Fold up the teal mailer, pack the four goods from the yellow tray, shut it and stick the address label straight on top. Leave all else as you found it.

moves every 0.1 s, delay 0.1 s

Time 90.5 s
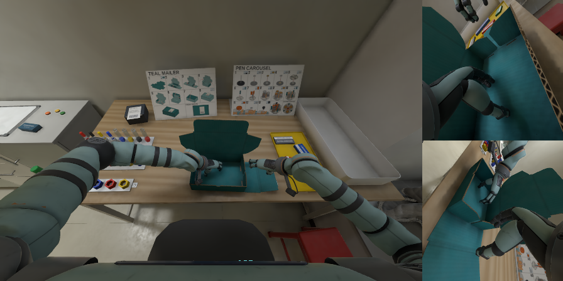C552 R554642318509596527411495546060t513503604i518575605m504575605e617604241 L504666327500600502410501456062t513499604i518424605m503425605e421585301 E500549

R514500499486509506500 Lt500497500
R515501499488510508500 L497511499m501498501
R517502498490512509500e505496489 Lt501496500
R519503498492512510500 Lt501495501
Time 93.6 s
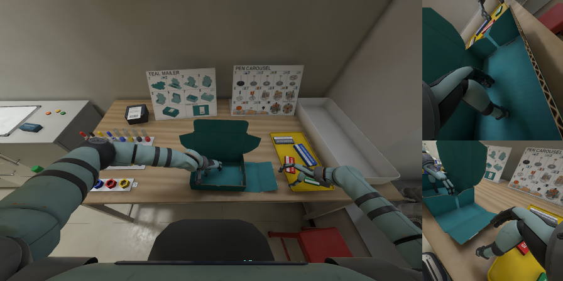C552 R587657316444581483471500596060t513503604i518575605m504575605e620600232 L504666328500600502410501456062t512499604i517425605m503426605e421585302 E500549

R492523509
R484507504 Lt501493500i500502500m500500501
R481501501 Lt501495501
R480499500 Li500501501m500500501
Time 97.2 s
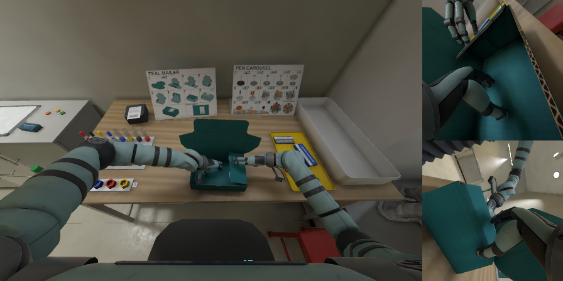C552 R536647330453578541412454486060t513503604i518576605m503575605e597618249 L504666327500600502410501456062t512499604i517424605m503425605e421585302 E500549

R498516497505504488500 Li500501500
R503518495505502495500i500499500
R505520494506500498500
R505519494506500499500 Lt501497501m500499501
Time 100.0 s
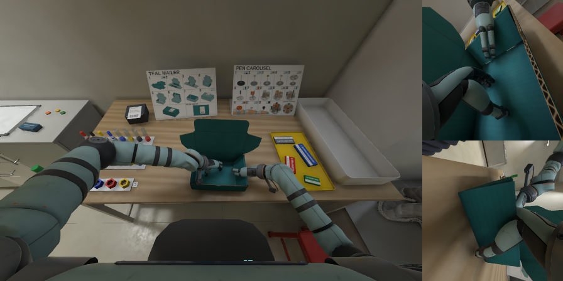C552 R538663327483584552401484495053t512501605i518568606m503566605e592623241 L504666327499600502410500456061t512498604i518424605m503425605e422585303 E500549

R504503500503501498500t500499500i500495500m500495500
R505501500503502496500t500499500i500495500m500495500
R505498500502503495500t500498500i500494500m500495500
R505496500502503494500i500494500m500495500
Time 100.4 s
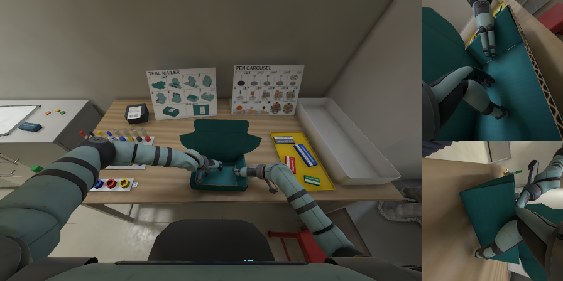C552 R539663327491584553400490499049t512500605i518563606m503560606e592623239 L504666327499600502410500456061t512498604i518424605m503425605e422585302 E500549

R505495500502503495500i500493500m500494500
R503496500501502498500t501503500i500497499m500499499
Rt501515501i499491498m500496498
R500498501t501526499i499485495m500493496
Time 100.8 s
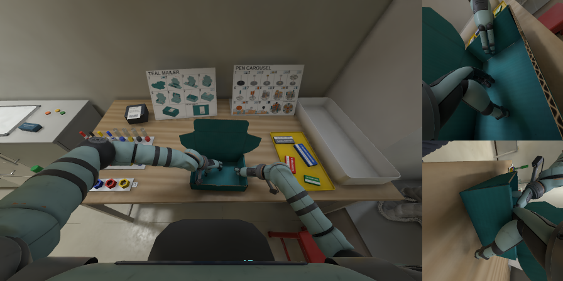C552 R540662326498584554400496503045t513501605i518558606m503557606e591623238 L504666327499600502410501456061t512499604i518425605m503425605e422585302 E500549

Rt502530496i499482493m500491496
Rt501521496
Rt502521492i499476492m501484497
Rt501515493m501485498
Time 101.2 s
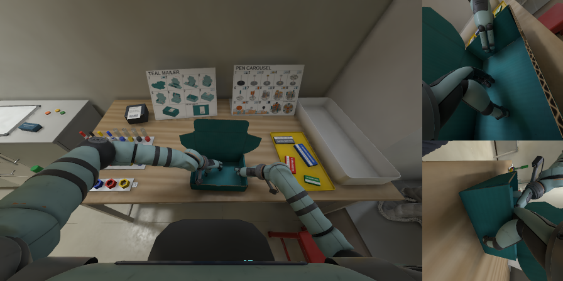C552 R540662326498584554400496503009t514528603i517549603m504550602e591623238 L504666327500600502410501456061t512499604i518425605m503425605e422585302 E500549

R501497501t501516493i499480493m500486498
Rt502518492i499480492m500487496
Ri499481492
Rt502520491
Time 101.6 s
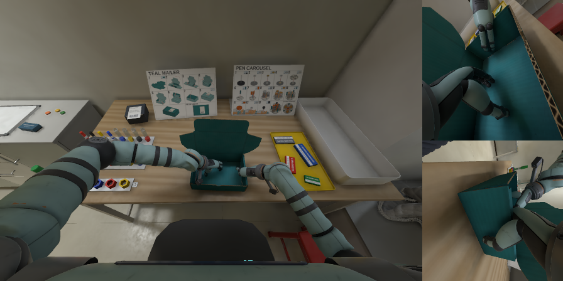C552 R540662326498584554400496503004t514527603i517543605m501543605e592623238 L504666327499600502410500456061t512498604i518424605m503425605e422585302 E500549

Rt502521491
R504498502500501499500
hold
hold
R502500502500497505500t501517493i499483491
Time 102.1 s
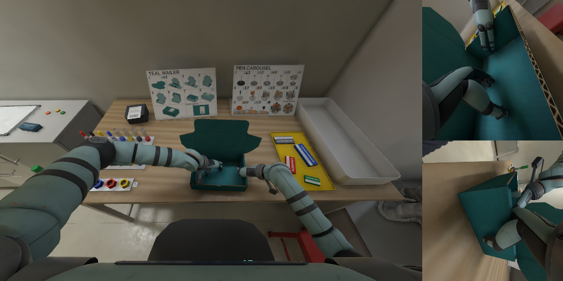C552 R540661326498584554400496503004t514526603i517542605m501543605e592623238 L504666327499600502410500456061t512498604i518424605m503425605e422585302 E500549

R502501502501495509500t501514495i499485493m503490495
R502503502501497506500t501513495i499488494m503492495
R502505503500499502500t501512496i499490495m502493496
R502507502t501511497
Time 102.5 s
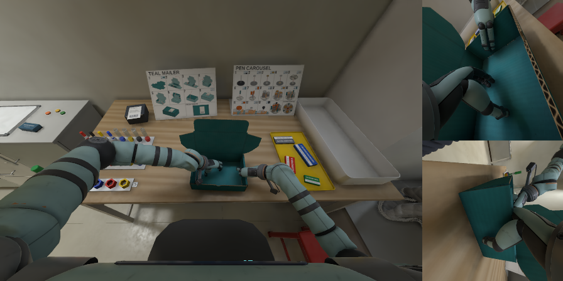C552 R539662327489583555401488498004t513525603i518541605m504542605e593622239 L504666327499600502410500456061t512499604i518424605m503425605e422585303 E500549

R502508502t501511497i499491496m499494497
R502508503
Rt502510497i501490495
hold
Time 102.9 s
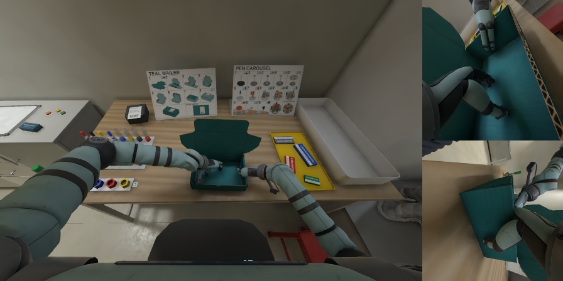C551 R539662327489583555401488498004t512525603i517541605m503541605e593622240 L504666328499600502410500456061t511498604i518424605m503424605e423585303 E500549

hold
R502505503t502507498i502492497m501496498
R501503503t501502499i501498499m500499499
R501501502t500499500i499500500m500501500
R500499502t500499500i499501500m500501500
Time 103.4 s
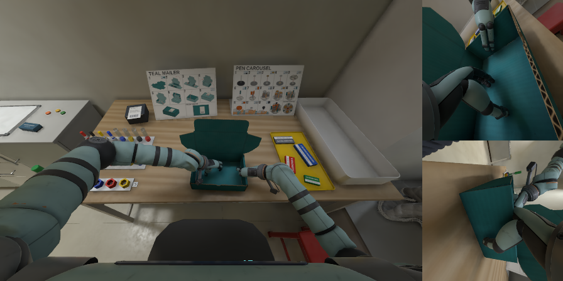C552 R539662327489583554401488498005t512524602i515541604m503542605e593622239 L504666328499600502410500456061t511498604i518424605m503425605e422585303 E500549

R500498502500501500500t500498500i499502500m500502500
R499495501i499502500m500502500 L498508500
R499489500499501500500t500494501i499509500m500509500 L499492499502501499500e495496500
R499482499497501500500t500489502i501518500m500517500 L498472497503501500500
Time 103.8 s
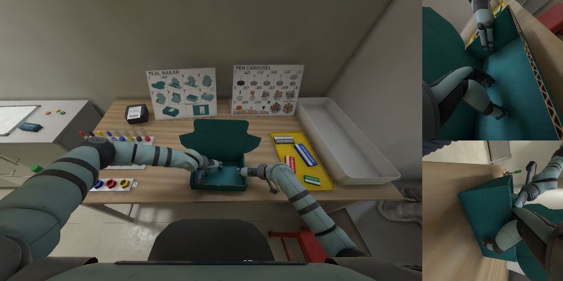C552 R539662326490584554401489499009t512522602i514543605m502544605e593622239 L504666327499600502410500456061t512499604i518425605m503425605e422585302 E500549

R499474498496501499500t501484501i501521500m500519500e506496506 L493456494501500500500t501500500
R500468496495502498500t501482501i502522501m501519501e507494509 L484453491499499499500t500501500
R500466495494503498500t501486500i503516500m501516500e510492513 L475459490
R501468495493503498500t500493500i503510500m501511500e511491515 L467466492
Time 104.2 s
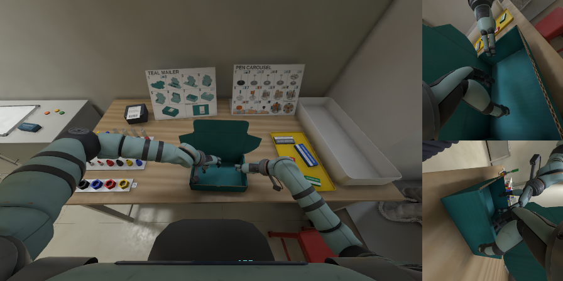C552 R539651324492587549401490502046t513506604i515566605m503564605e596620239 L500650324500600504411502455060t513497605i518425605m503424606e414575302 E500549

R507477496491507500500t500499500 L459476494499500500500
R515486496489511501500t500502500 L452483496
R519490495488512502500t500504500 L449487496
R520491494488513502500t500503500 L448488495
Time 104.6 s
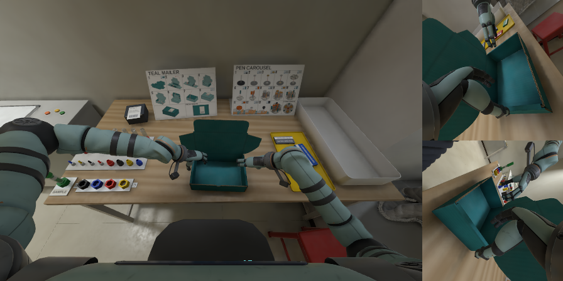C552 R543641323498593537401492514063t513500604i518576605m504575605e602617244 L483639322500600503411502455060t513497605i518425605m503424606e398562297 E500549

R520491494488513501500 L448488495
R520491494488513501500 L451489496
R520491494488513502500 L470493498
R521492495488512502500e512490500 L490497499
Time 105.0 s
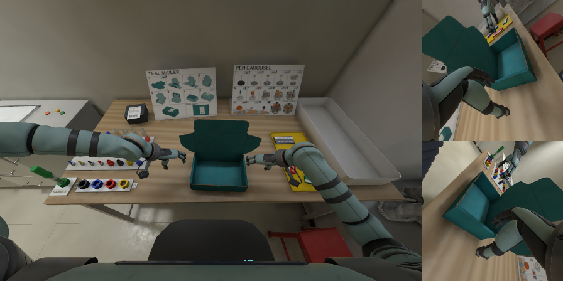C552 R552637320501598519407494535060t513503604i518576605m504575605e608612244 L461635321500600503411502455060t513497605i518425605m503424606e385550286 E500549

R521492496488512501500
R519492496489512501500
R512494496494508501500
hold
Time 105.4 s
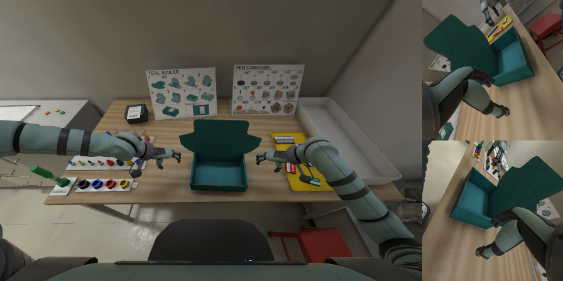C552 R561634317500600501415500553060t513503604i518576605m504575605e614606244 L458634321500600503411501455060t513497605i518425605m503424606e384547285 E500549

hold
hold
hold
hold
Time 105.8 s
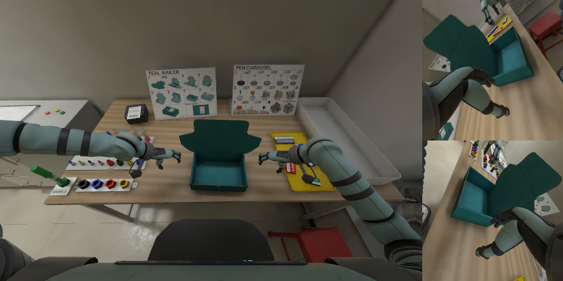C552 R562634317500600500416500555060t513503604i518576605m504575605e615606243 L458634321500600503411501455060t513497605i518425605m503424606e384547285 E500549

R501499499
R501499498
hold
R500499498
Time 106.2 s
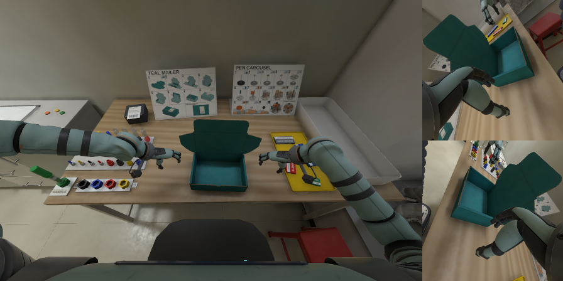C552 R562634317500600500416500555060t513503604i518576605m504575605e615605243 L458634321500600503411501455060t513497605i518425605m503424606e384547285 E500549

hold
hold
B504498500
B513494500
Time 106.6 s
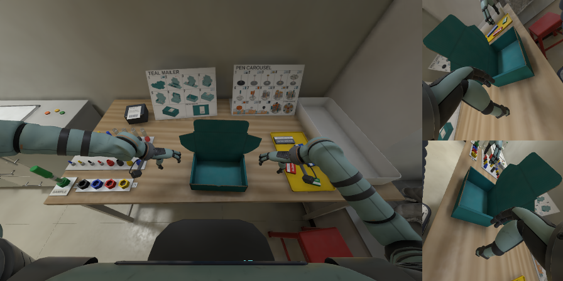C552 R562634316500600500416500555060t513503604i518576605m504575605e615605243 L458634321500600503411501455060t513497605i518425605m503424606e384547285 E500549

B520490500
B519490500
B511495500
hold
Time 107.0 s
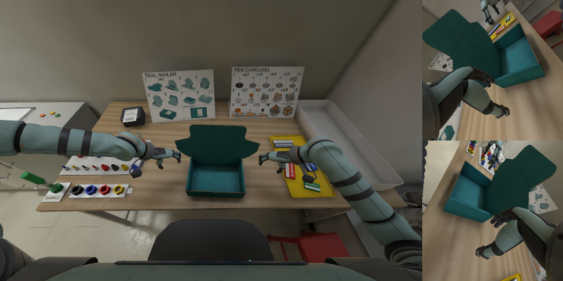C552 R562634316500600500416500555060t513503604i518576605m504575605e614605241 L458634321500600502411501455060t513497605i518425605m503424606e383547283 E500549

hold
hold
hold
R501501504499500500500
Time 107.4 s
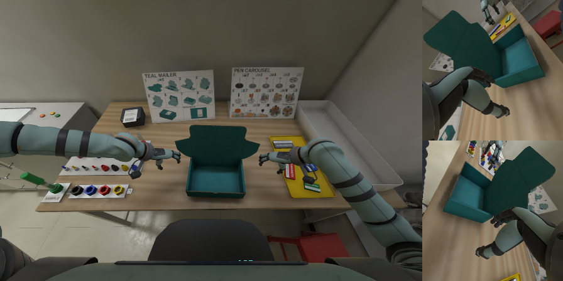C551 R562633316500600501416500555060t513503604i518576605m504575605e616606244 L459634321500600503411502455060t513497605i518425605m503424606e384548286 E500549

R502502505
hold
R500498498
hold
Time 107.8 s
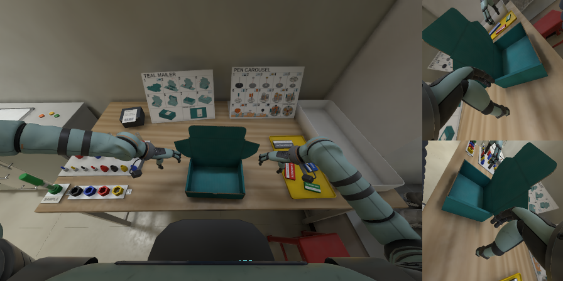C552 R562634316500600499416500555060t513503604i518576605m504575605e615605242 L458634321500600503411501455060t513497605i518425605m503424606e383547284 E500549

R500498498500501500500t500498500i500502500m500503500 L499498497
R506500502500508500500t500492500i500508500m500508500
R513502506500515500500t500489499i500509500m500512500
R515503506500517500500
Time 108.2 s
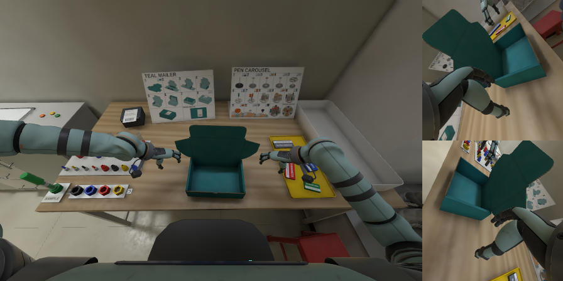C552 R564634318500600499421500562070t513498605i518581605m503581605e615606242 L458634321500600503411501455060t513497605i518425605m503424606e384547285 E500549

R515502506501518500500i500504500
R515502505501518500500t500498500i500503500e495507491
R515502504500518499500e494507493
R515502505500518499500
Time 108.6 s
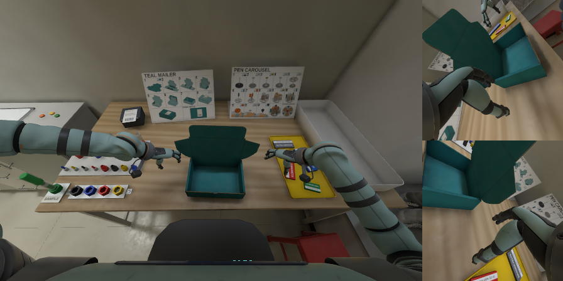C552 R571636320500600500441500581081t513491604i518587605m503588605e614607238 L458634321500600503411501455060t513497605i518425605m503424606e384547285 E500549

R514502506500518500500
R515502506500518500500
R515502505500518499500
R515503505501518499500
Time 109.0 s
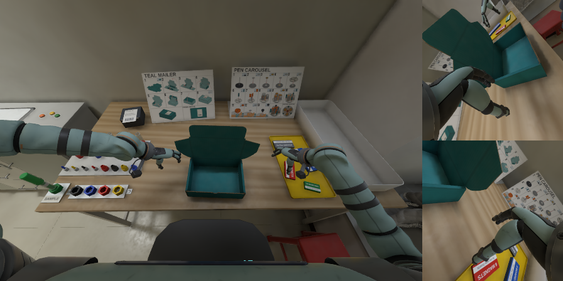C552 R578637323500600499466501594081t513491604i518586605m503588605e612609236 L458634321500600503411501455060t513497605i518425605m503424606e384547285 E500549

R515502505501518500500
R514502505500517500500e489509501
R514502506500517499500
R515502506500518499500
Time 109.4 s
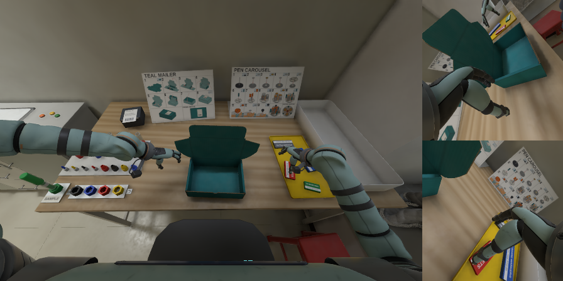C552 R584639326499600499493501600081t513491604i518586605m503588605e608613235 L458634321500600503411501455060t513497605i518425605m503424606e384547285 E500549

R515502506500518499500
R515502505500518499500
R514502505500518500500
R514502505501518500500
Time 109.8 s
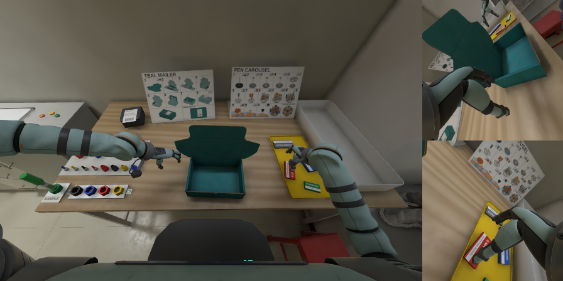C552 R591641329500600499521501598081t513491604i518586605m503588605e604616236 L458634321500600503411501455060t513497605i518425605m503424606e384547285 E500549

R515502505501518499500
R515502506500517499500
R515502506500517499500
R515502505500518499500
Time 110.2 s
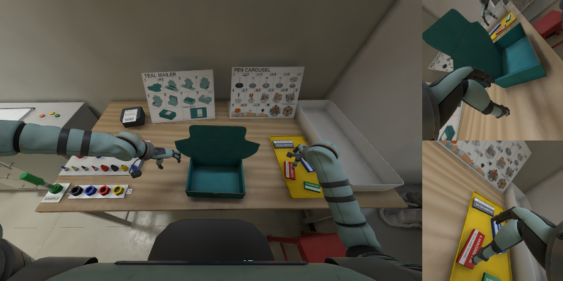C552 R598642332500600500547501588081t513491604i518586605m503588605e599619240 L458634321500600503411501455060t513497605i518425605m503424606e384547285 E500549

R515502505500518500500
R514502506500518500500
R514502506500518499500
R515502505500518499500
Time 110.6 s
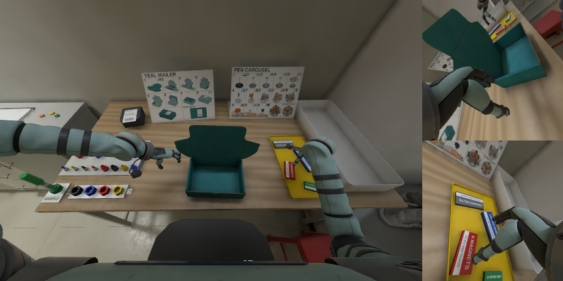C552 R604644334499600499567501574081t513491604i518586605m503588605e594621245 L458634321500600503411501455060t513497605i518425605m503424606e384547285 E500549

R515501505501517499500
R515501506501517499500
R515502506500518500500
R515502505500518500500
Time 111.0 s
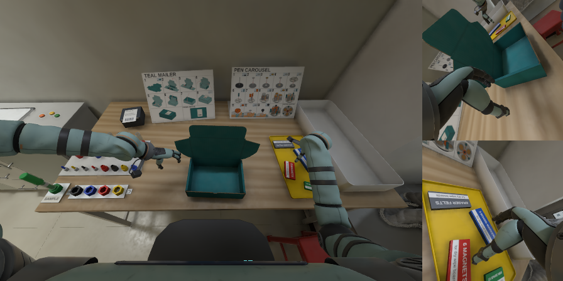C552 R612645337500600500587500550081t513491604i518586605m503588605e589621252 L458634321500600503411501455060t513497605i518425605m503424606e384547285 E500549

R515503506500518499500e495495519
R517506507500517499500
R520511507500515500500
R524519509500509500500
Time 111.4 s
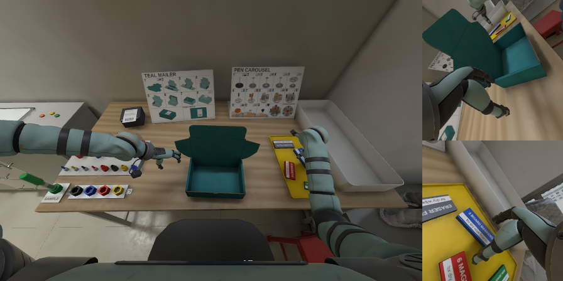C552 R619648340500600499597500525081t513491604i518586605m503588605e586619260 L458634321500600503411501455060t513497605i518425605m503424606e384547285 E500549

R525524510
R517515505
hold
R500498499
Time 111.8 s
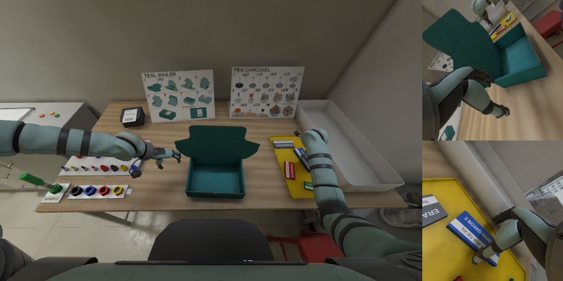C552 R627656343500600499598501520081t513491604i518586605m503588605e590615265 L458634321500600503411501455060t513497605i518425605m503424606e384547284 E500549

hold
hold
hold
R500499500
R500498500
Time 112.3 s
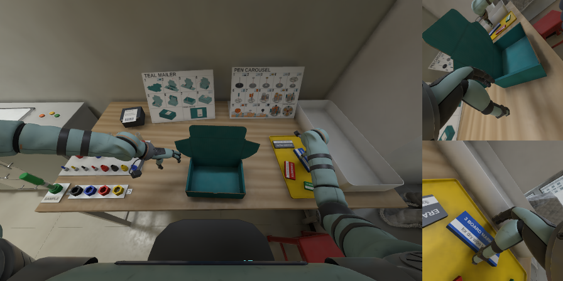C552 R628656344500600499598500520081t513491604i518586605m503588605e590615265 L458634321500600503411501455060t513497605i518425605m503424606e384547285 E500549

hold
hold
hold
R499508499501501500500t500507501i500497500m500495500
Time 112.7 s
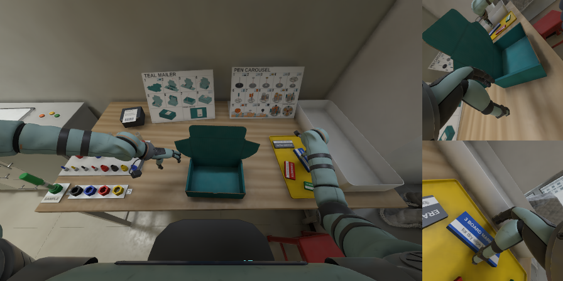C552 R627656344500600499598500520081t513491604i518586605m503588605e590615265 L458634321500600503411501455060t513497605i518425605m503424606e384547285 E500549

R499518499i500497500
R499520499t500506500i500498500m500495500
R500517498t500504500i500501499m500495500
R500509498t500503500m500495500
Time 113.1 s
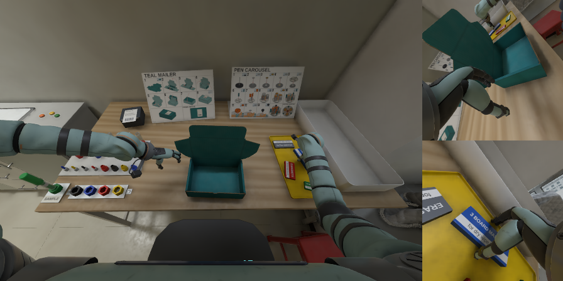C552 R627664344500600500598500519070t513499605i517580607m504582605e590615265 L458634321500600503411501455060t513497605i518425605m503424606e384547284 E500549

Rt500504500i500504498m500495500
Rt500504500i500508498m500495500
Rt500504500m500495500
Rt500504500m500495500
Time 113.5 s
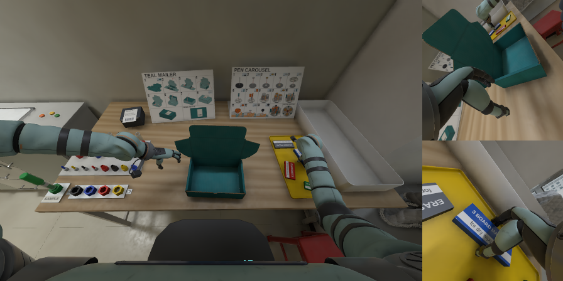C552 R627665344500600500598500520065t513503605i517583606m504577605e590616265 L458634321500600503411501455060t513497605i518425605m503424606e384547285 E500549

Rt500504500m500495500
Rt500504500m500495500
Rt500504500m500495500
Rm500495500
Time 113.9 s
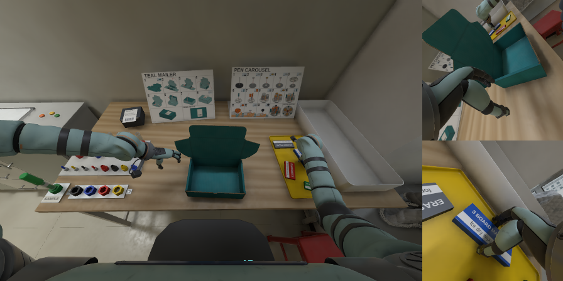C552 R627665344500600500598500519061t513507605i517587605m504572605e590616265 L458634321500600503411501455060t513497605i518425605m503424606e384547285 E500549

Rt500504500m500495500
Rm500495500
Rt499500500m500500501
Rt500506500i500496501m500499500
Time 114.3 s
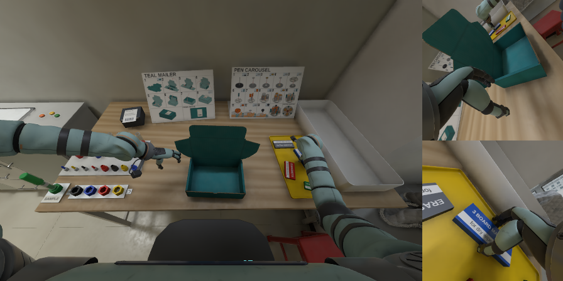C552 R627665344500600500598500519057t513508605i517587605m504569605e590616265 L458634321500600503411501455060t513497605i518425605m503424606e384547285 E500549

Rt500513499i500491502m500497499
Rt501517498i500490502m500495499
Rt501514498
Rt500514498i500494501m500489499
R500498499m500487498
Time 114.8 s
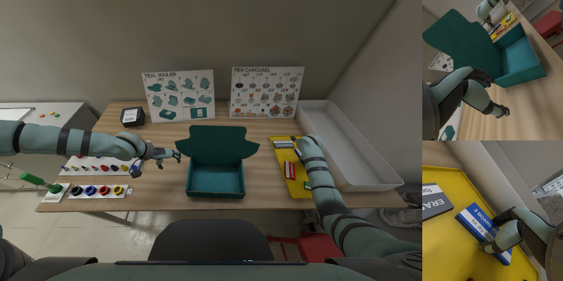C552 R627665344500600500598500519049t514513604i517578607m503571605e590616265 L458634321500600503411501455060t513497605i518425605m503424606e384547285 E500549

R500490499i500495500
R498479499500499500500t499513498i500497500m501486498e502500498
R488469495500494500500t499512498i500498500m501488498e500504490
R477465490500489500500e496509483
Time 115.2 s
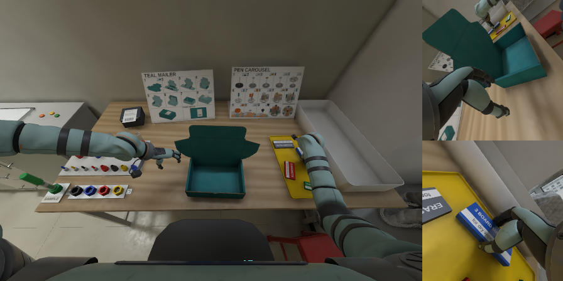C552 R627661343500600500598500520046t514514605i517573607m503571606e590616264 L458634321500600503411501455060t513497605i518425605m503424606e384547284 E500549

R469468486500486500500
R465475484500484500500
R461484484500483500500
R459491483500482500500t498513498m501487498
